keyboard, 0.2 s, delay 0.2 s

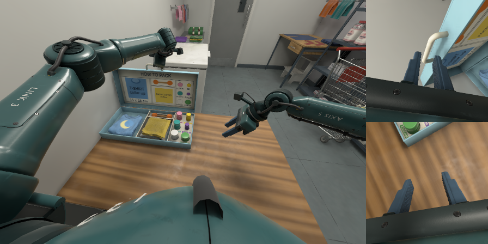R 188 392 347, -47 86 20, 40 0 92, 51. L -141 228 672, -38 59 71, -10 74 -67, 22. Base. Head 8 45. Camera 550, 0 71 71, 100 0 0

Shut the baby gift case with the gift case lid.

R> d23 r1 s17 e3 L> a1 f2 w3
